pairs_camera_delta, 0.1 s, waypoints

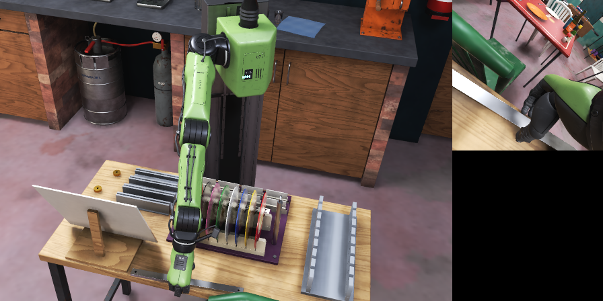R -118 396 1403, -3 66 75, -20 73 -65, 27, tips 11 4 124, 21 44 119, 5 47 118, -10 40 66. Base. Camera 1956, 4 -80 -60

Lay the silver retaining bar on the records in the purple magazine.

position x=+0 y=+2 z=+1 rotation rx=+0.2 ry=+0.0 rz=+0.1 grip=-6 thumb thumb_x=+2 thumb_y=+13 thumb_z=+0 index index_x=+0 index_y=+4 index_z=+1 middle middle_x=+0 middle_y=+0 middle_z=+1 ring ring_x=+0 ring_y=+0 ring_z=+0 | base forward=+0 left=+0 turn_left=-0.1
